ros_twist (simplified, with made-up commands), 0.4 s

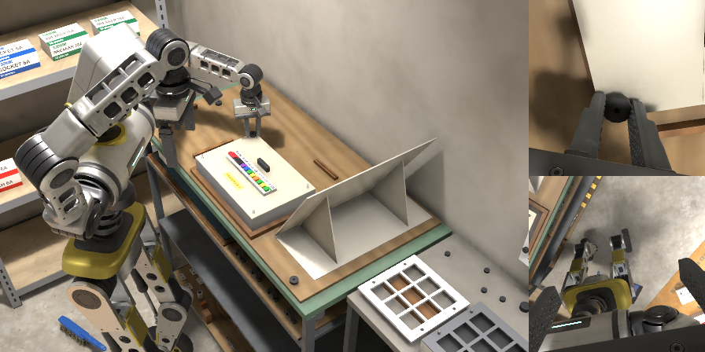R 297 -167 533, 0 0 -100, 0 -100 0, 110. L 295 457 95, 0 1 -100, -93 -36 0, 22. Base. Camera 664 -1083 1281, -16 74 -66, 98 19 -3

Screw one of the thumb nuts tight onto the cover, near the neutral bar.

right_twist: {linear: {x: 0.000, y: 0.000, z: 0.000}, angular: {x: 0.00, y: 0.00, z: 0.00}}
right_gripper: {position: 0.110}
left_twist: {linear: {x: 0.000, y: -0.002, z: 0.002}, angular: {x: 0.00, y: 0.00, z: -2.22}}
left_gripper: {position: 0.018}
cmd_vel: {linear: {x: 0.000, y: 0.000}, angular: {z: 0.000}}
